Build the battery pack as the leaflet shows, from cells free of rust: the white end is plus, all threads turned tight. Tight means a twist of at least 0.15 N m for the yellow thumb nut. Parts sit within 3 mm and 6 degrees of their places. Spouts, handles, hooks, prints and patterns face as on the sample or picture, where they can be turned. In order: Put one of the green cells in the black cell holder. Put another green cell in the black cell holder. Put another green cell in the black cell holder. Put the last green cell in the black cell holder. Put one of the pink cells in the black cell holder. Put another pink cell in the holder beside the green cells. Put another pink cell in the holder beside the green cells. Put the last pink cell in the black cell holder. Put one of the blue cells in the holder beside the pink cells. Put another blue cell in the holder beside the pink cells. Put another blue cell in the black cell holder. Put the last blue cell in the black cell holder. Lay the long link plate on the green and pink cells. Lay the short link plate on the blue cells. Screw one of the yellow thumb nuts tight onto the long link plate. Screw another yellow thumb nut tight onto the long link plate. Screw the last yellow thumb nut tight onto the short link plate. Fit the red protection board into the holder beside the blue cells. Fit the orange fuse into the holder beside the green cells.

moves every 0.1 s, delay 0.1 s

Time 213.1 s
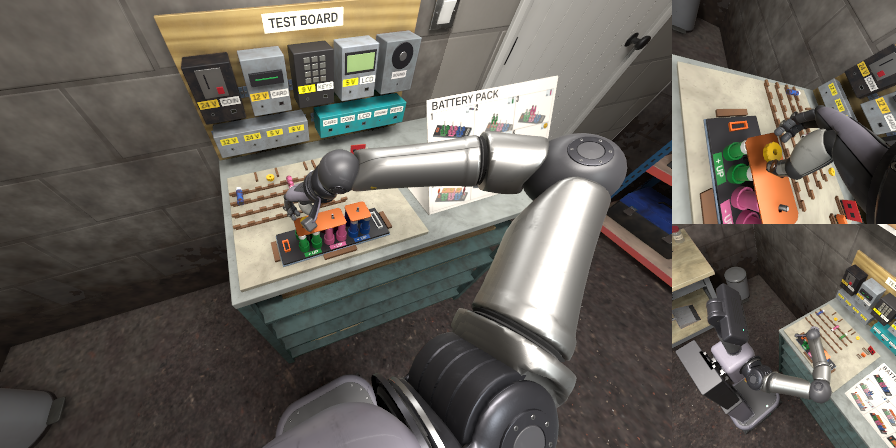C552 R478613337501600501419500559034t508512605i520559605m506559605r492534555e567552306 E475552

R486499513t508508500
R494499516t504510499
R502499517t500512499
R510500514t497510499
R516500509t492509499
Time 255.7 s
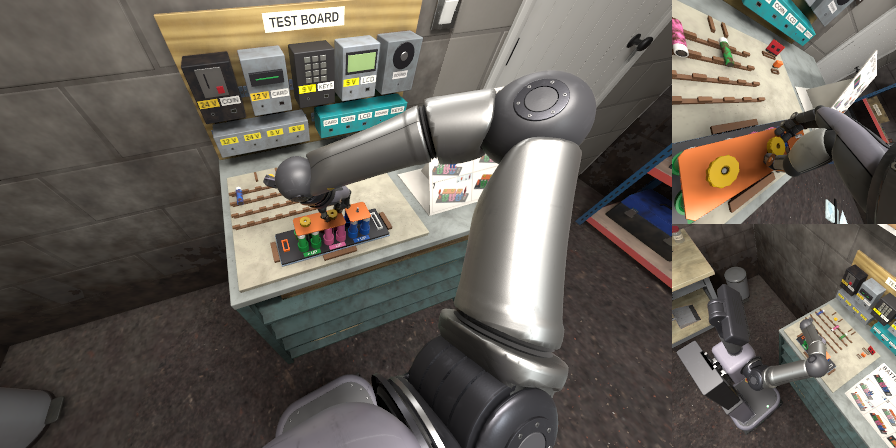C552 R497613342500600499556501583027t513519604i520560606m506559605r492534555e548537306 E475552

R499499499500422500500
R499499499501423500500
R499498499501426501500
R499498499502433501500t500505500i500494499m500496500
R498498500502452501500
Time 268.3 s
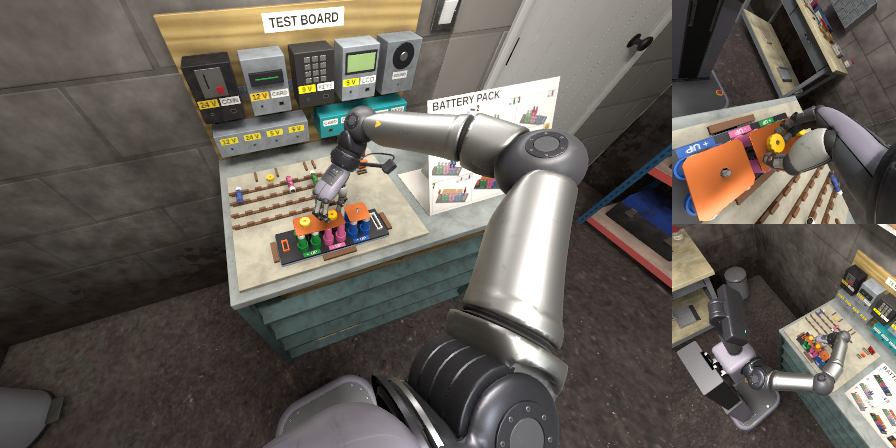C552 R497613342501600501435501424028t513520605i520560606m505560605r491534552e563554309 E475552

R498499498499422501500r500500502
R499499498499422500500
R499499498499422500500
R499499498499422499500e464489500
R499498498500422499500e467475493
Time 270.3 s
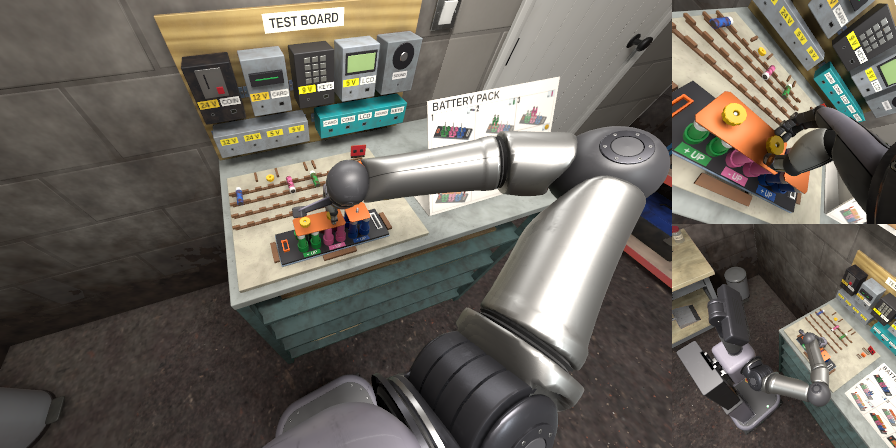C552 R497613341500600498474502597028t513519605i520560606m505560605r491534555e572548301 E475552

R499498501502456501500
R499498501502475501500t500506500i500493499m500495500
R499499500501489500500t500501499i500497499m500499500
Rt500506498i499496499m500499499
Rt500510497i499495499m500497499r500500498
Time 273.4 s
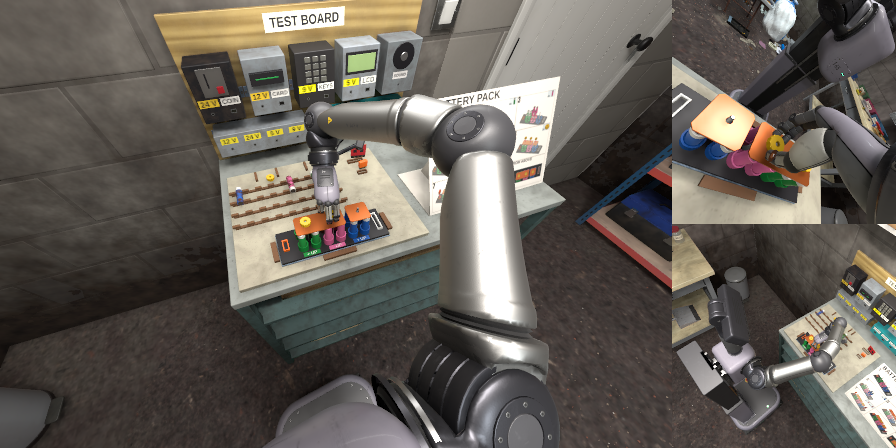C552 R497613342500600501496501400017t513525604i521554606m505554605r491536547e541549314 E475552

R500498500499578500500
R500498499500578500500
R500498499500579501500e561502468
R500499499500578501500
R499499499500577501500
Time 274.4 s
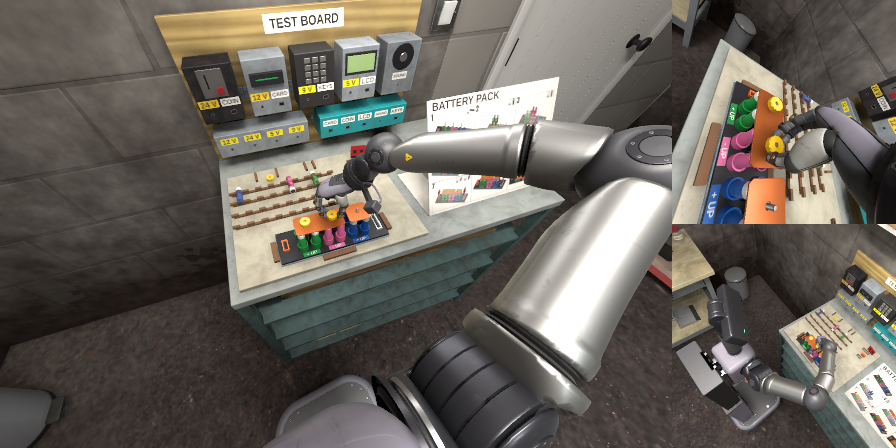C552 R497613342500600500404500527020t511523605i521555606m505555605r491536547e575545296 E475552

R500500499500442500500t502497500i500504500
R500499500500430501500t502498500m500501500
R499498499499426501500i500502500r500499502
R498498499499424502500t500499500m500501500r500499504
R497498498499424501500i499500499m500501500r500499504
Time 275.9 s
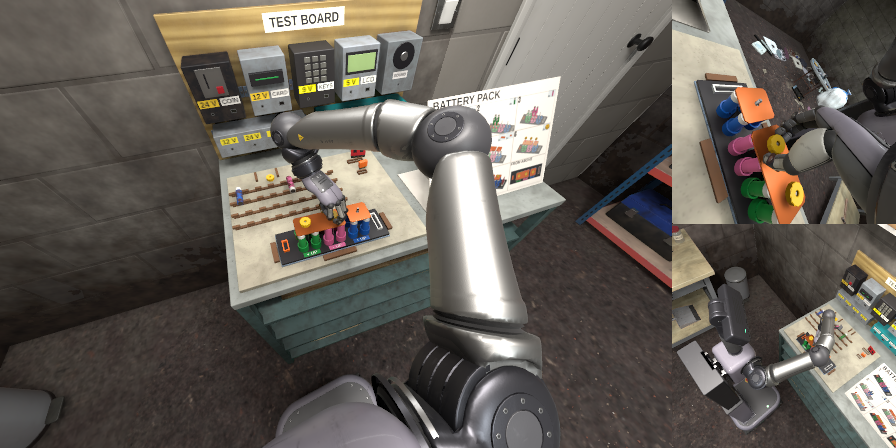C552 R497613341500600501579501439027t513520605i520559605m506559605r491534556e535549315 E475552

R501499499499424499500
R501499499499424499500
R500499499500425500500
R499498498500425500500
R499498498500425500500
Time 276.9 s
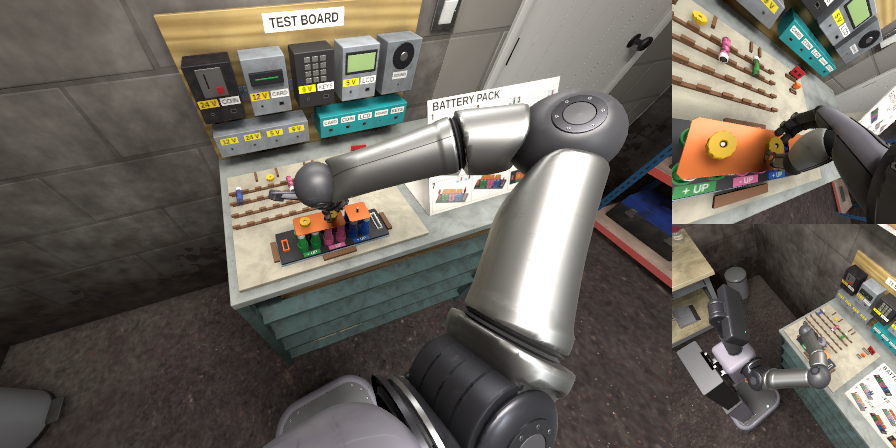C552 R497613342500600500530500595022t514522604i520557605m506556605r491534556e558541305 E475552

R499499500500494500500i500497500
Rt499499500i500497501m499500500
Rt499501500m500499500
Rt500506499i500500499m500497499r500500499
Rt500509498i500499498m500496498r500500497
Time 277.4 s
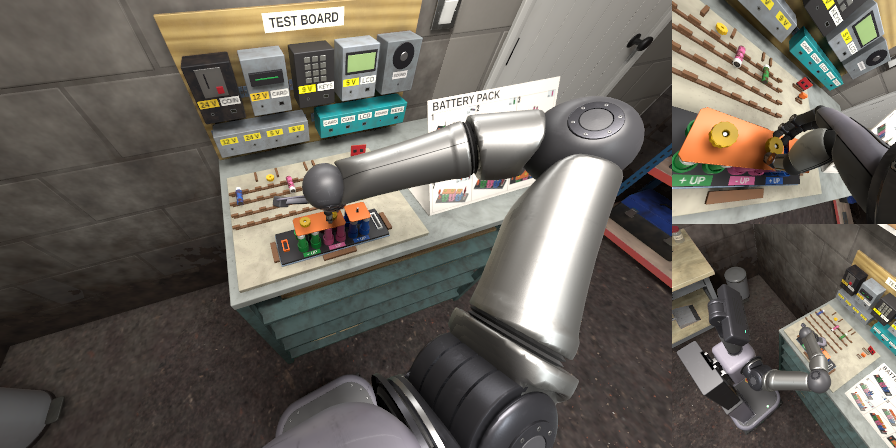C552 R497613342500600500521500598021t513521605i520554606m505554606r491534556e562542303 E475552

hold
Rt500508498i500497499m500495498r500500498
R499499499500510500500i500497500m500495499r500500498
R499500499500531500500r500500498
R499500499500551500500r500500498
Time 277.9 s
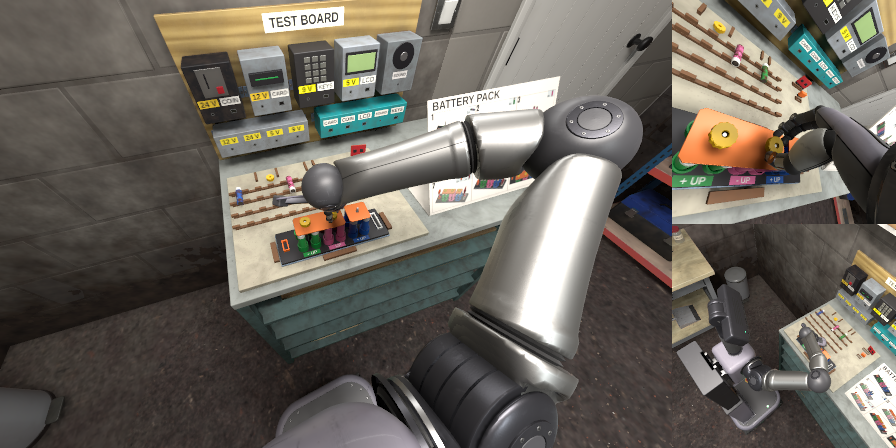C552 R497613341500600500525500597018t513522604i520554605m505553605r491534552e561542304 E475552

R499500499500565499500
R499500499500571499500t502508498r500501498
R499499498501574499500t505508499m500495498r500501498
R498499498501575499500t507509499r500501498
R497499499501575499500r500501498
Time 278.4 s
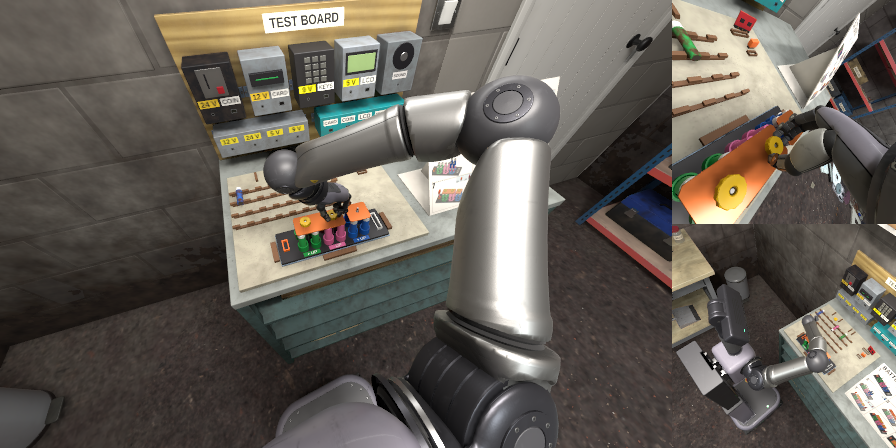C552 R498613341500600500590500544016t508523604i520553605m506552605r491535549e543539309 E475552

R497499501500574500500t510508498i499497499
R498500501500574500500e477510507
R499500501500575500500
R499499501501575500500
R499499503501576499500
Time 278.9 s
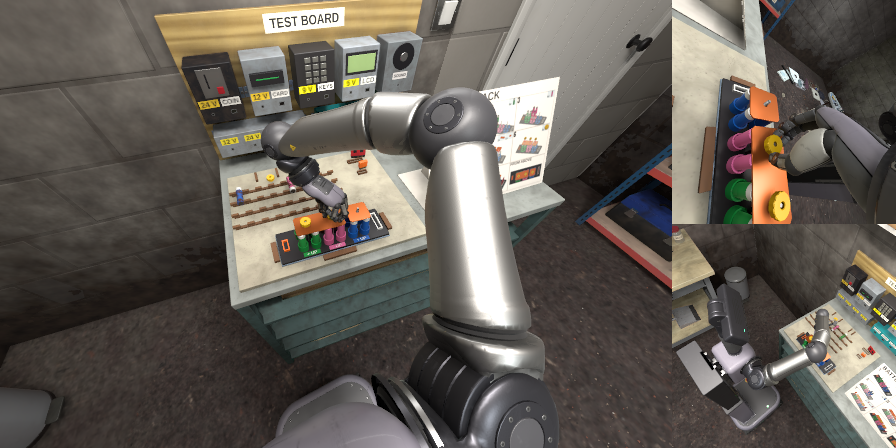C552 R497613341500600500581500442015t509525604i520554605m506551605r491536547e532544313 E475552

R500499503500575500500
R501499502500566500500t505504499i499497499m499497499
R502499502500546500500t500501500i500499500m500499500
R501499501t500499500i500501500m500501500
R501500501500509500500t502497500i500503500m500502499
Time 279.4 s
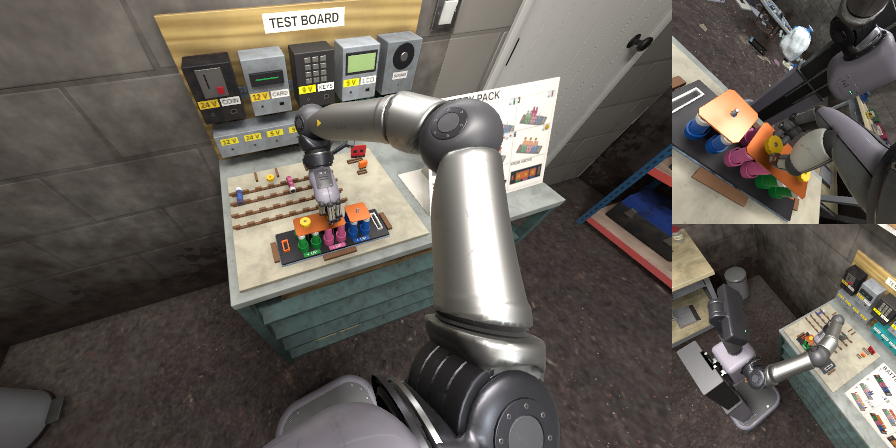C552 R497613341500600500521500402017t507524603i520555605m506553606r491536547e536547314 E475552

R500500500500501500500t502496500i500504500m500503499
R500500500t501497500
Rt500499500i500501500
hold
hold
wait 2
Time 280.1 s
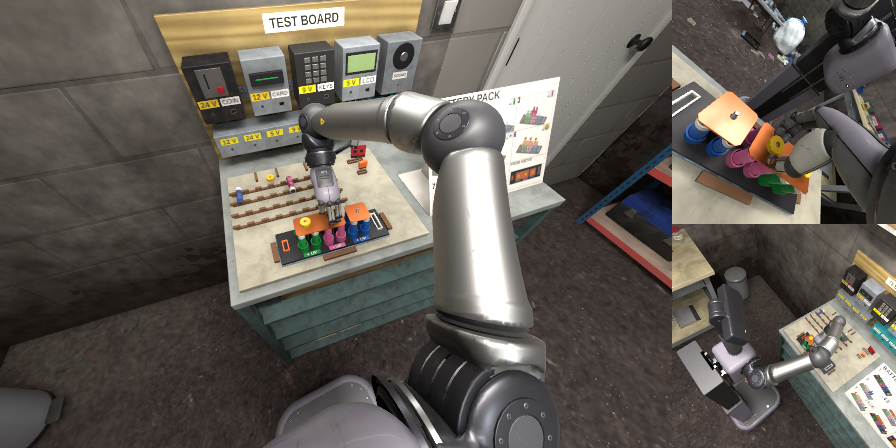C552 R497613341500600500518500402024t509521603i520558605m506557605r491536547e537547314 E475552

R500499498
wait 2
Rt502500500m500502500r500499504
Rt503499501i500501500m500503500
Rt503499501r500499505
R499499498r500499504
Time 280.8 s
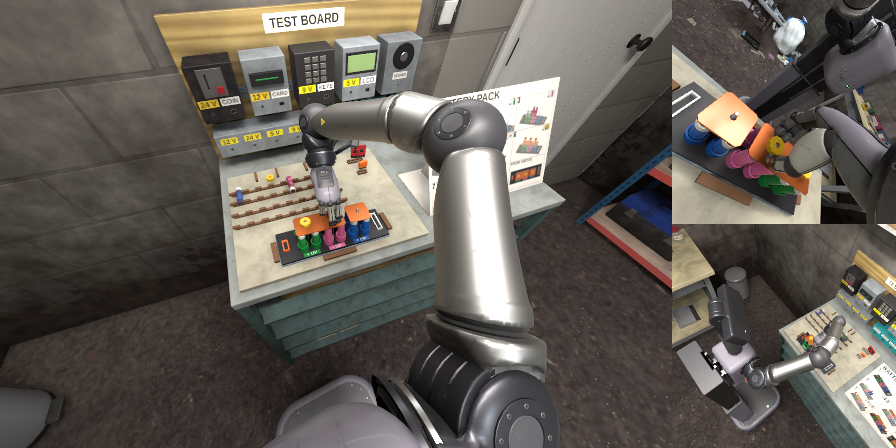C552 R497613341500600500518500402026t511520604i520559605m506559605r491535551e537547313 E475552

Rr500499504
R499500498t501500500
R499501499501500501500
Rt501505500i499496500m499496500
hold
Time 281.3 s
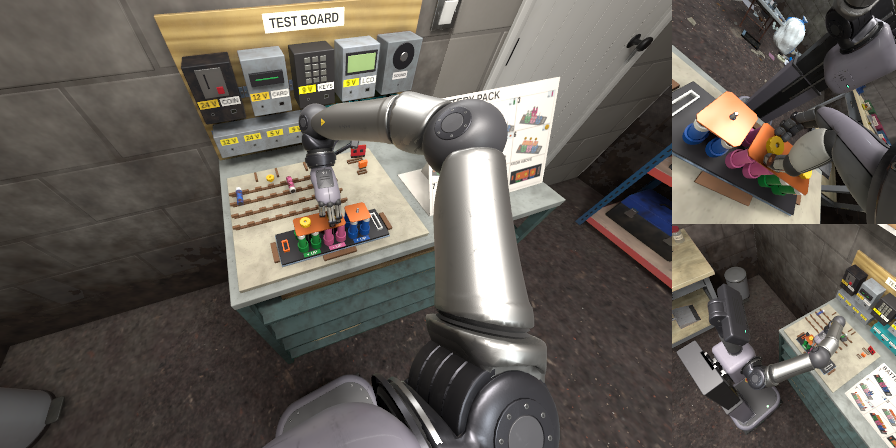C552 R497614341500600500518500402027t512520604i520559605m506559605r491534555e538547313 E475552

Rt500505500i500496500m500496500
Rt500499500i500496500m500496500
Ri500500501m500496500
Rt500503499i500499500m500499500
Rt501513497i499495498m500496498r500500499
Rt501518495i499492497m500494497r500500497
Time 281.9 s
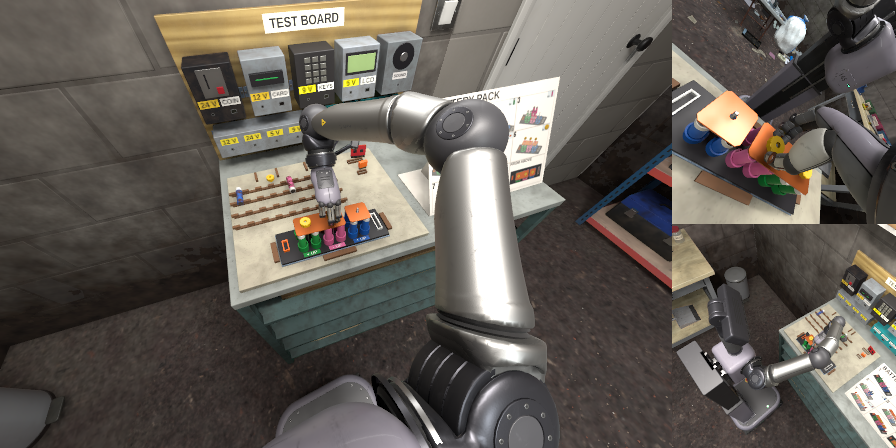C552 R497614341499600501518501402020t513522604i520555606m505554605r491534555e538547313 E475552

Rt501514496i499494498
Rt502515495i499493498m500493497r500500498
R500499498500505500500r500500498
R500499498500515500500t502514496r500500498e511504501
R500499499500525500500r500500498e521508501
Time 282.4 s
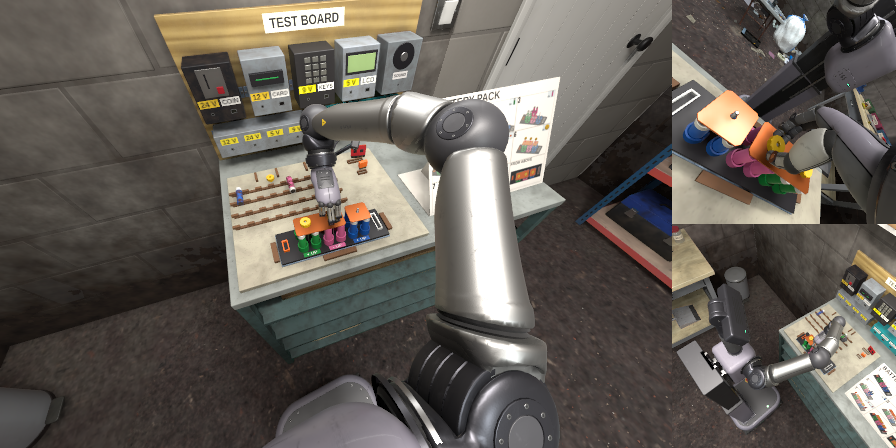C552 R497614341499600500516501401017t512524604i520554605m506554605r491534551e538547313 E475552

R500499499500532500500e529513501
R500499499499536500500t504516495i499493498m499493497r500501498e534515500
R500499499499537500500t505518494i499492498m499492497r500501498e537517499
R499499499500537500500t505516495i499494498m499492497r500501498e538517497
R499499499500537500500t507518494i498494498m499491496
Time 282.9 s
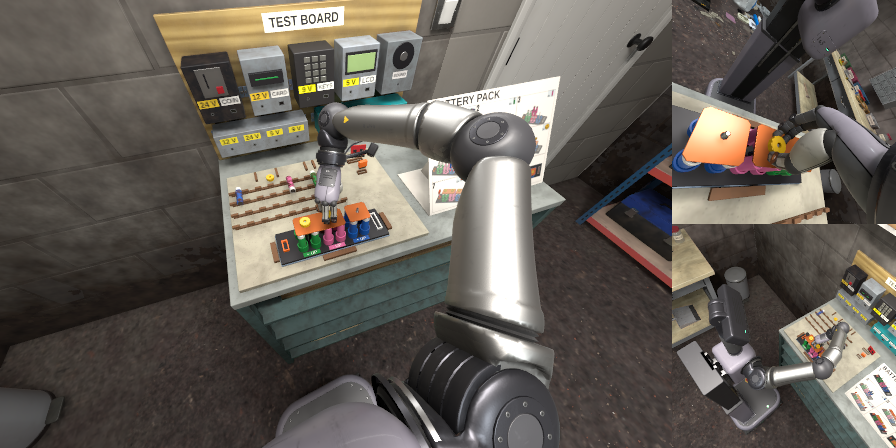C552 R497614341500600500474500403016t509525604i521552605m505554605r491535549e548551313 E475552

R499499499500537500500t509520494i498493498m499490496r500501499
R499499499500537501500t510521493i498492498m500489496
R498499499500533501500i498492497r500501499
Rt511520493m500489495
R498499499500512500500
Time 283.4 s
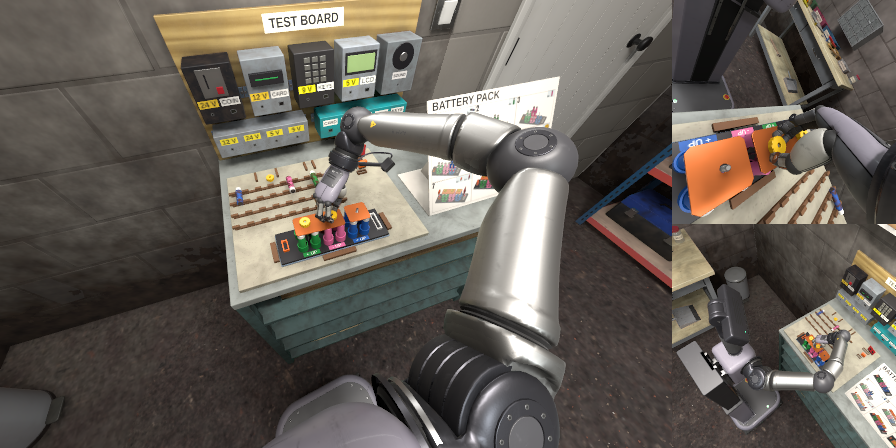C552 R497614341499600500434500425015t507526604i520552605m506555605r491536547e560554310 E475552

Rt514521492m498488494
hold
R498499500500501500500
Rt515521492m500489496
Rt509512497i499496499m500494498
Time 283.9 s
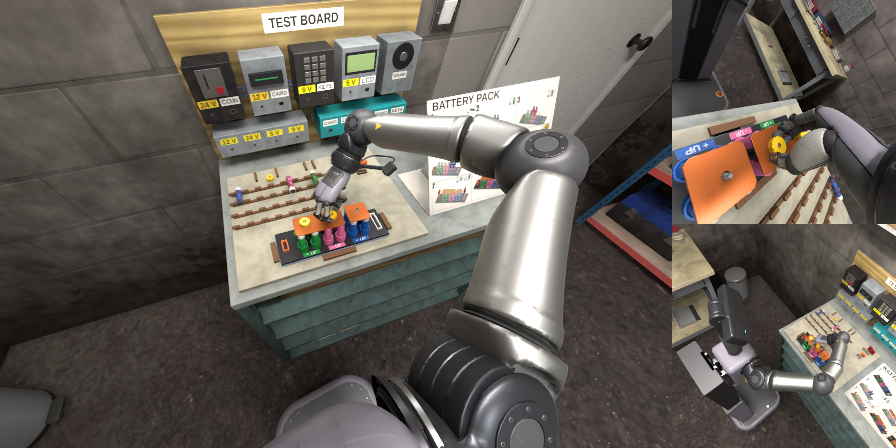C552 R497614341500600500429500430015t507526604i520552604m504554604r491536547e562554309 E475552

Rt500501500i500499500m500499500
Rt499499500i500501500m500501500
Rt500498500i500503500m500502500
R499499500t501497500i500504500m500504500
Rt501496500i500503500
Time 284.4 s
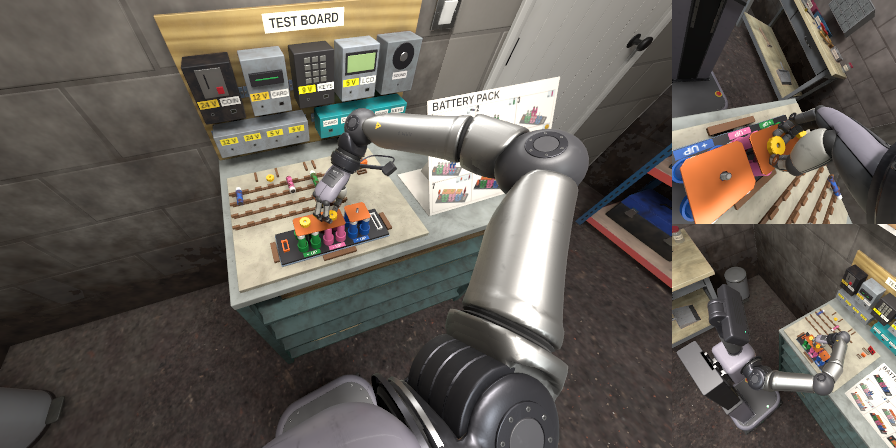C552 R497614341499600500428500430020t506523604i521554605m505556605r491536547e563554309 E475552

Rt501496500m500501500r500500501
Rt503497500i499502500m500501500r500499504
Rt504499500i499503500r500499504
Rt504500500r500499505
Rr500499504
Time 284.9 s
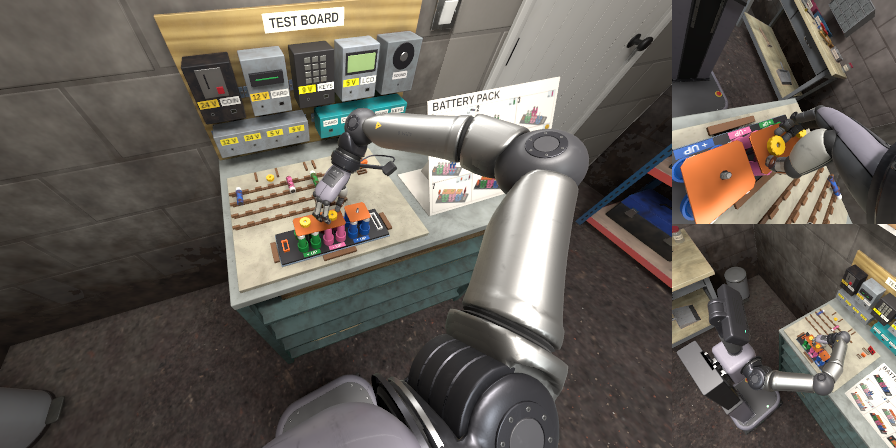C552 R497614341499600500428500430027t510519604i520559605m505559605r491535550e563554309 E475552

Rt502500500r500499504
R500495499
R500485499
R500479499
R499482499
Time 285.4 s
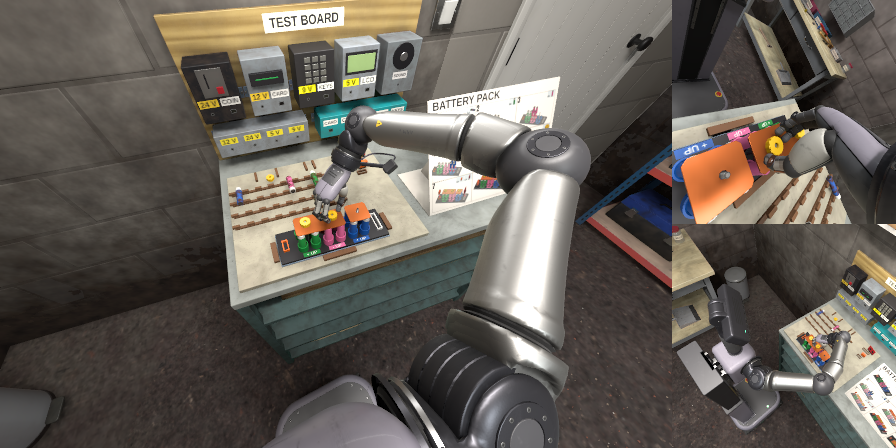C552 R497612341499600500428500430028t512519604i520559605m505559605r491534555e563553309 E475552

R499489498
hold
hold
hold
B501500500
B506494500
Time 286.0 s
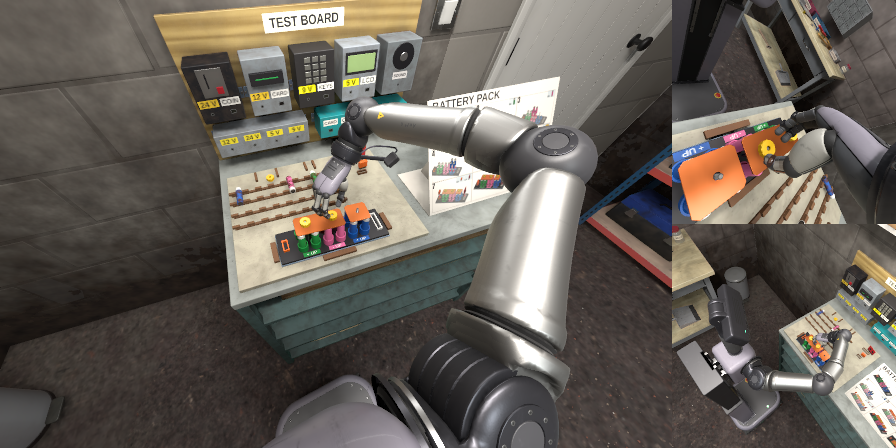C552 R497608341499600500428500430028t512519604i520559605m505559605r491534555e563552308 E475552

B516484500
B527472500
B533467500
B532468500
B523476500
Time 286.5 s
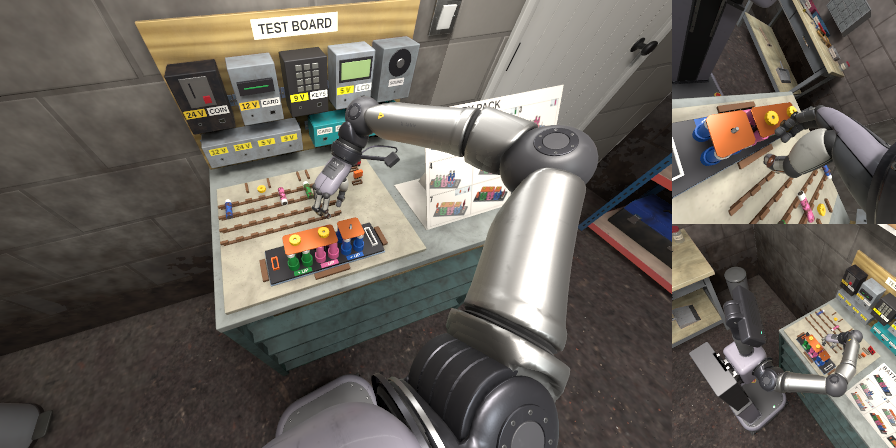C552 R497608341499600500428500430028t512519604i520559605m505559605r491534555e562552305 E475552

B511488500
hold
hold
hold
hold
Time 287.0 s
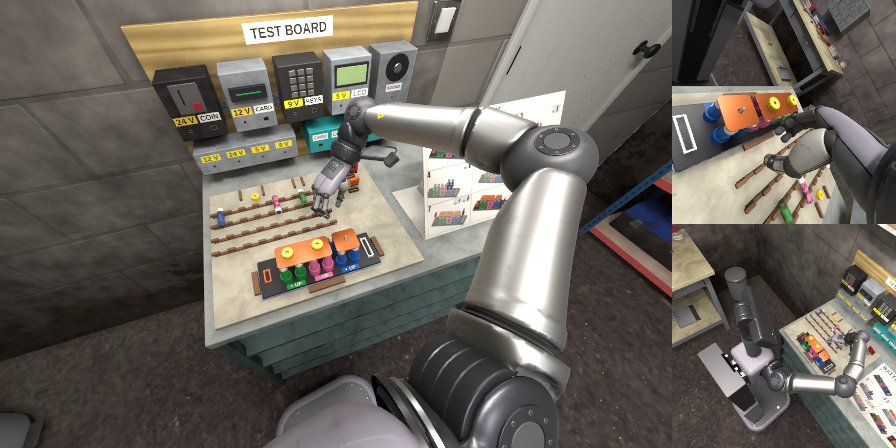C552 R497608341500600501428500430028t512519604i520559605m505559605r491534555e564552309 E475552

hold
hold
hold
R499499499500478500500
R500499499500456500500
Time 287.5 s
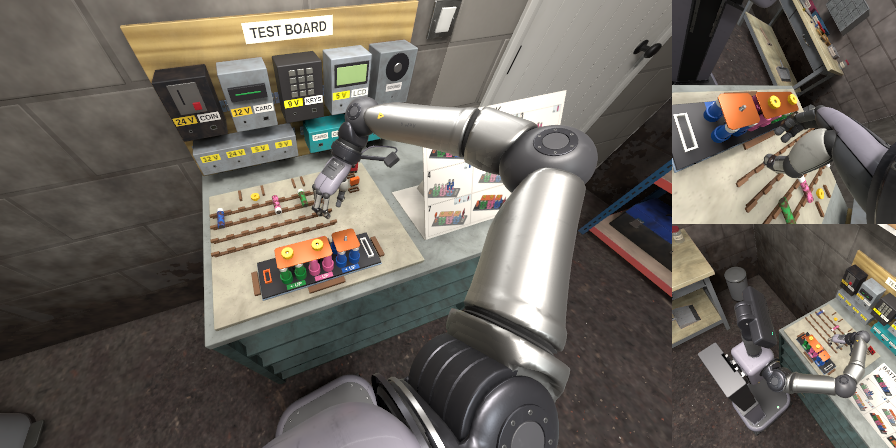C552 R497608341499600500429500430028t512519604i520559605m505559605r491534555e563552308 E475552

R499500500500438500500
R498500499500430500500
R498499499500427500500
R499499498500426500500
R499499498500426500500
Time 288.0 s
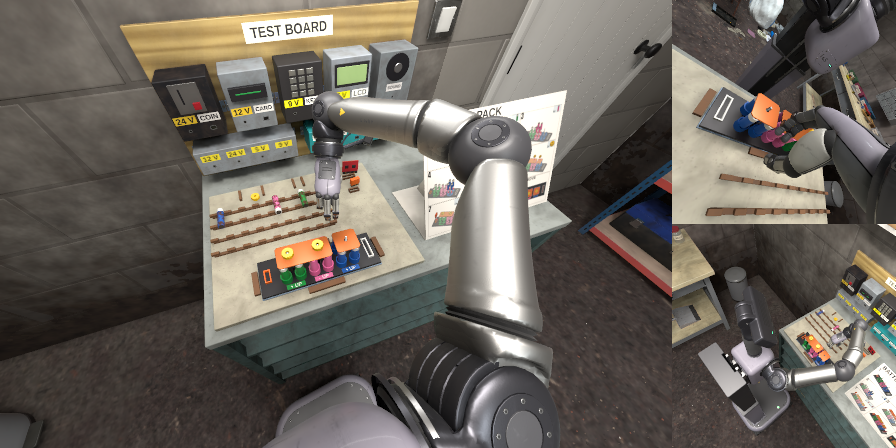C552 R497608341499600501512501401028t512519604i520559605m505559605r491534555e545552315 E475552

R498499498500425499500e466482496
R498499499500425499500e467467487
R499498499500425499500e472458480
R501498499500426499500
R502498499500426499500
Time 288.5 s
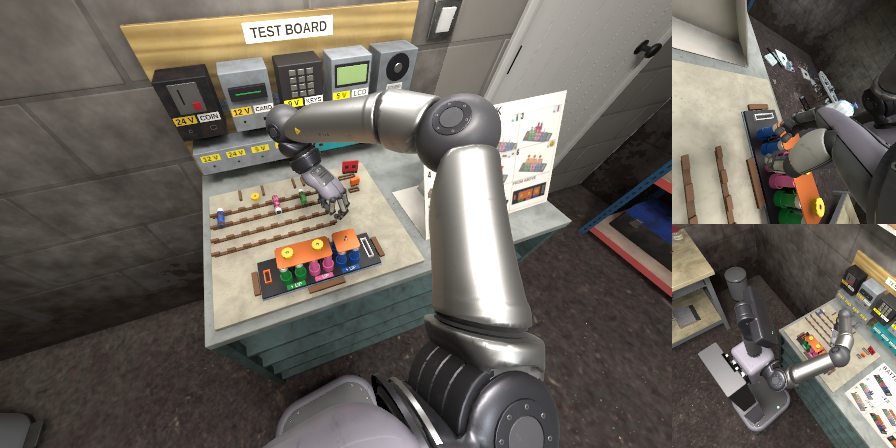C552 R497609341499600501585501447028t512519604i520559605m505559605r491534555e535545313 E475552

R501499499500426499500
R500499499500426500500
R499498499500426500500
R499498498500425500500
R499498498501425500500
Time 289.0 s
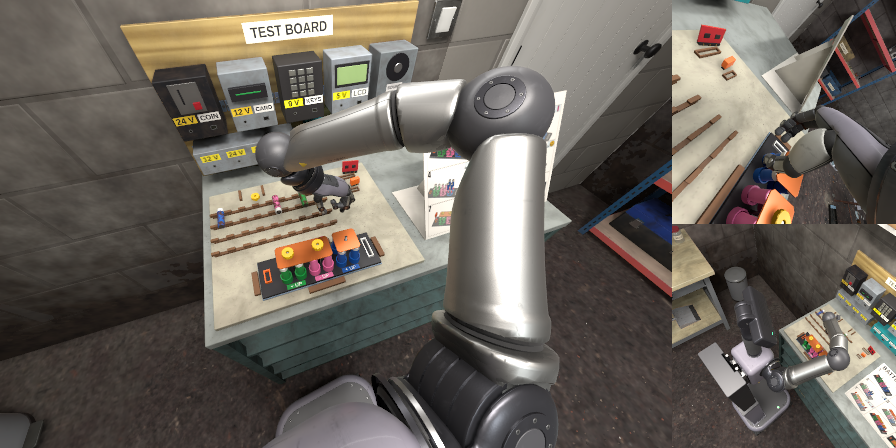C552 R498608341499600500591501541028t512519604i520559605m505559605r491534555e540536307 E475552

R497499499501428499500
R490499503501440499500
R481500509501454499500
R470503516501465500500
R461506522500471500500
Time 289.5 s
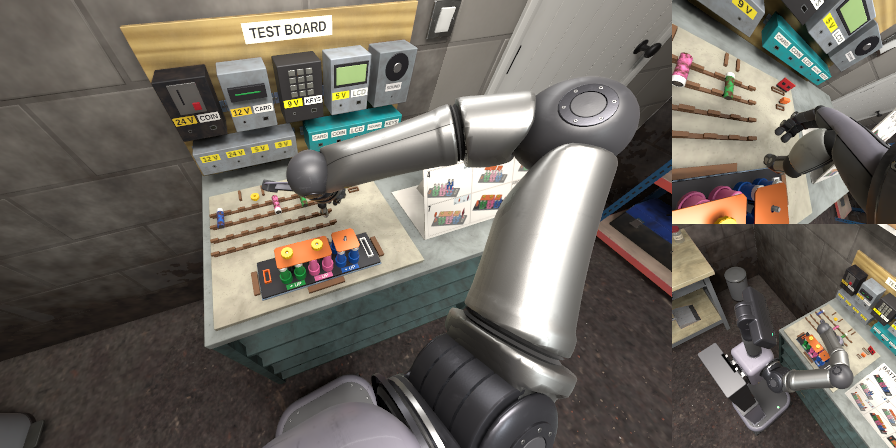C552 R493609344500600500528500596028t512519604i520559605m505559605r491534555e556538304 E475552

R455508525500473500500
R453510527500474500500
R453511527500474500500
R453511527501474500500
R453511527501474500500
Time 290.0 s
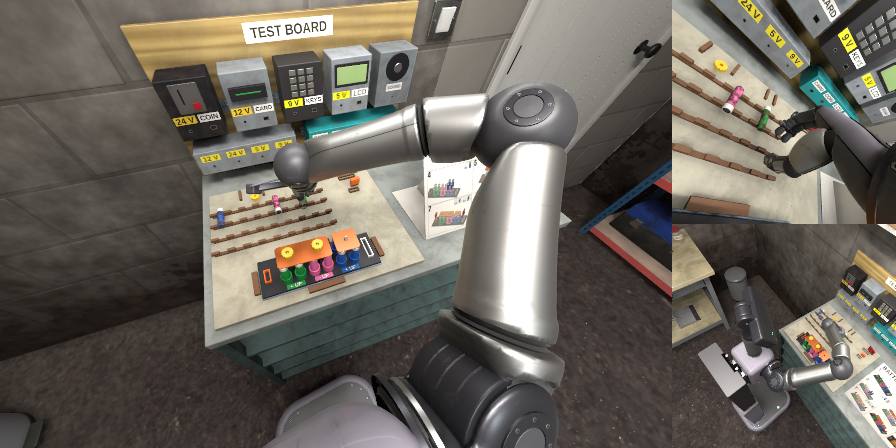C552 R478612353500600499496501600028t512519604i520559605m505559605r491534555e548540308 E475552

R452512527501474501500
R452513527500474501500
R452513527500475501500
R453513527500475501500
R453513526501475501500
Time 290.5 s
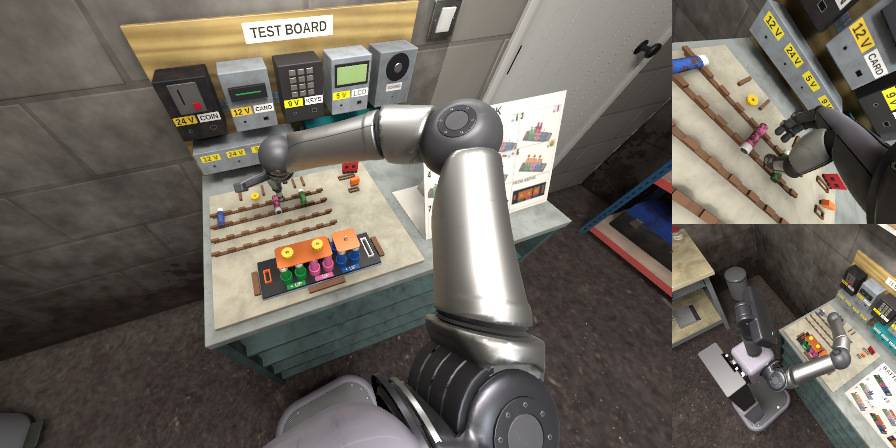C552 R459617365500600499460501591028t512519604i520559605m505559605r491534555e534549314 E475552

R453514526501474501500
R454515526501474500500
R460514522500474500500
R469513517500475500500
R481509510500482501500
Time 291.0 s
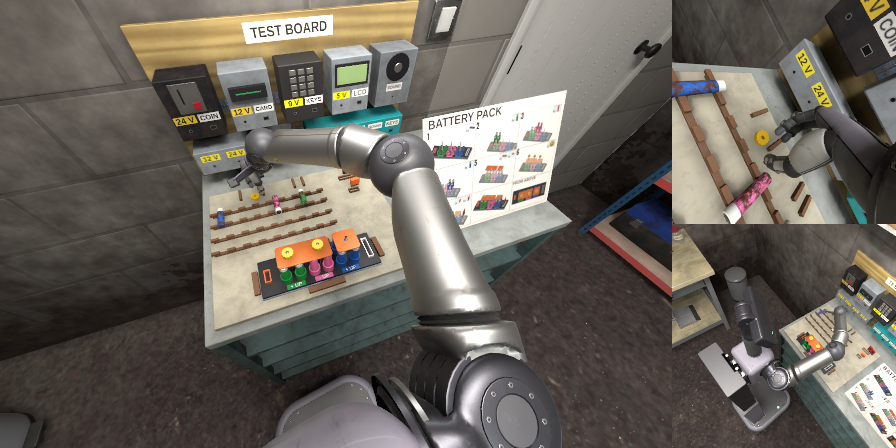C552 R442623374501600499431501573028t512519604i520559605m505559605r491534555e520563318 E475552

R491505505501489501500
hold
hold
hold
hold
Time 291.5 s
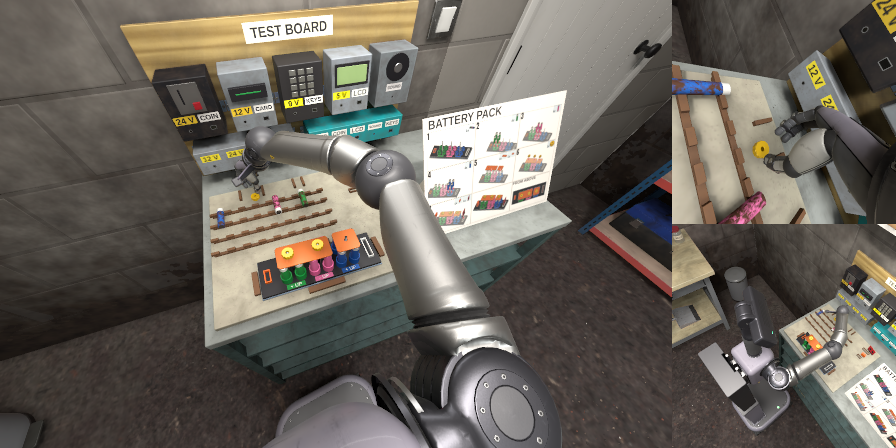C552 R440624376500600500425500566028t512519604i520559605m505559605r491534555e518567318 E475552

R500512498
R500523498
R500527498
R499522499
R500513499
hold
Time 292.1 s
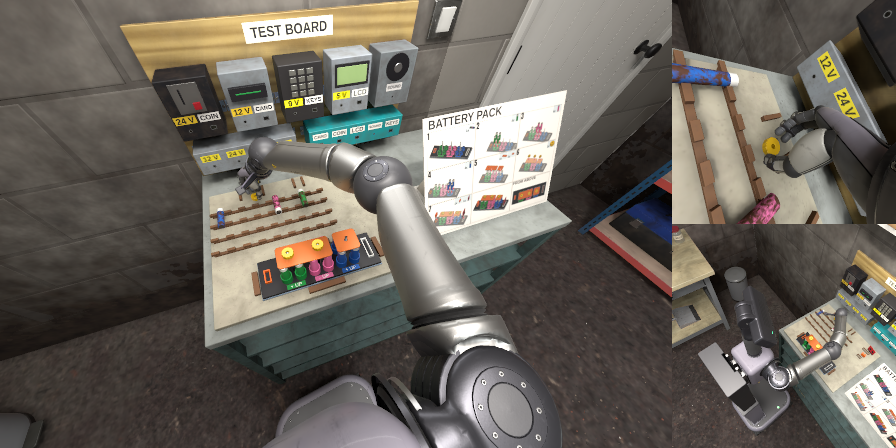C552 R440632375500600500425500566028t512519604i520559605m505559605r491534555e517571318 E475552

hold
Rt500503500i500497500m500496500
Rm500495500
Rt500503500i500496500m500495500
Rt500503500i500497500m500495500
